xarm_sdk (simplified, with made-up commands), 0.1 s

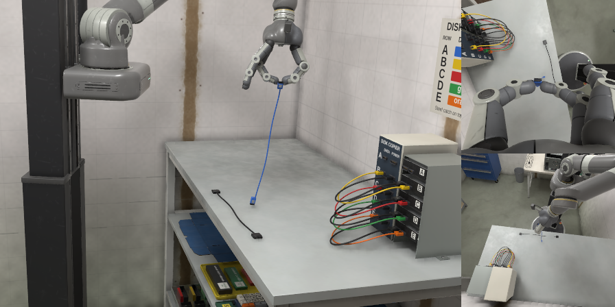R 556 -41 392, -2 -31 -95, -100 0 2, 7, tips 0 -17 158, 30 94 176, 0 14 160, -30 95 176. Base. Camera 432 -1662 613, 0 97 -26, 100 2 5
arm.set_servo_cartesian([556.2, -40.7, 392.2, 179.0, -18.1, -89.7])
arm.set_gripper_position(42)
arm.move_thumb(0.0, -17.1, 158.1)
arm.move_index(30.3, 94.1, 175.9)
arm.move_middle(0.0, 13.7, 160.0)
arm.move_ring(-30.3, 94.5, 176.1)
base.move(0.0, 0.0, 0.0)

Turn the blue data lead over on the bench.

arm.set_servo_cartesian([574.1, -34.3, 417.6, 179.6, -24.0, -81.4])
arm.set_gripper_position(0)
arm.move_thumb(0.0, -13.7, 156.0)
arm.move_middle(0.0, 8.3, 157.5)
arm.move_ring(-30.3, 94.4, 176.4)
